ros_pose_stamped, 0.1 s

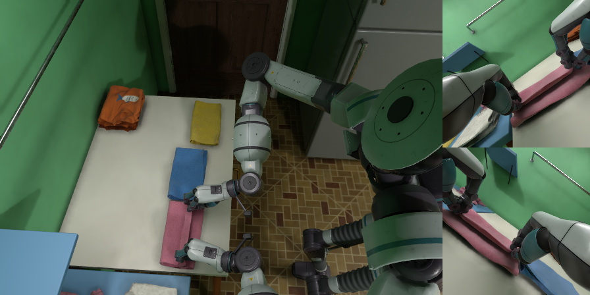R 651 -77 822, 57 4 -82, 81 13 57, 0, tips 20 47 154, 31 62 155, 5 64 155. L 650 110 826, 56 -5 -83, -82 14 -56, 0, tips 20 -50 153, 28 -63 155, 5 -63 154. Base. Camera 519 466 1963, 3 -59 -81, -100 -7 1
right_pose: {position: {x: 0.6507, y: -0.0770, z: 0.8219}, orientation: {x: 0.622, y: 0.722, z: 0.214, w: 0.213}}
right_gripper: {position: 0.0000}
right_thumb: {thumb_x: 0.0198, thumb_y: 0.0466, thumb_z: 0.1536}
right_index: {index_x: 0.0308, index_y: 0.0619, index_z: 0.1547}
right_middle: {middle_x: 0.0053, middle_y: 0.0643, middle_z: 0.1545}
left_pose: {position: {x: 0.6500, y: 0.1102, z: 0.8261}, orientation: {x: -0.621, y: 0.726, z: -0.210, w: 0.206}}
left_gripper: {position: 0.0000}
left_thumb: {thumb_x: 0.0199, thumb_y: -0.0495, thumb_z: 0.1532}
left_index: {index_x: 0.0282, index_y: -0.0628, index_z: 0.1548}
left_middle: {middle_x: 0.0050, middle_y: -0.0629, middle_z: 0.1537}
base: {forward: 0.0000, left: 0.0000, turn_left: 0.000}

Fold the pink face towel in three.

right_pose: {position: {x: 0.6507, y: -0.0784, z: 0.8215}, orientation: {x: 0.622, y: 0.723, z: 0.211, w: 0.213}}
right_thumb: {thumb_x: 0.0244, thumb_y: 0.0759, thumb_z: 0.1420}
right_index: {index_x: 0.0284, index_y: 0.0425, index_z: 0.1457}
right_middle: {middle_x: 0.0070, middle_y: 0.0552, middle_z: 0.1499}
left_pose: {position: {x: 0.6501, y: 0.1113, z: 0.8258}, orientation: {x: -0.622, y: 0.727, z: -0.208, w: 0.205}}
left_gripper: {position: 0.0004}
left_thumb: {thumb_x: 0.0248, thumb_y: -0.0778, thumb_z: 0.1412}
left_index: {index_x: 0.0288, index_y: -0.0437, index_z: 0.1462}
left_middle: {middle_x: 0.0062, middle_y: -0.0548, middle_z: 0.1494}
base: {forward: 0.0001, left: 0.0000, turn_left: 0.000}
